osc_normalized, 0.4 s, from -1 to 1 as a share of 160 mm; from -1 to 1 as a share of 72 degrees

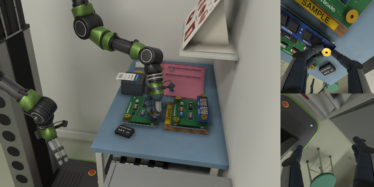R 147 -205 723, 26 -13 -96, 70 -65 28, 126, tips 0 -75 146, 12 74 147, -12 74 147. L 523 -46 873, -5 7 -100, 48 -87 -9, 19, tips 0 19 145, 12 -18 147, -12 -17 147. Base. Camera 601 -959 1503, -13 85 -51, 99 16 2

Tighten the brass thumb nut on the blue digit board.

[0.000, 0.000, 0.000, 0.000, 0.000, 0.000, -1.00, 0.000, 0.000, 0.000, 0.000, 0.000, 0.000, 0.000, 0.000, 0.000, -0.010, 0.001, -0.002, 0.004, -0.007, -0.485, 0.97, 0.000, -0.043, -0.017, 0.000, 0.032, -0.013, 0.000, 0.032, -0.014, 0.000, 0.000, 0.000]
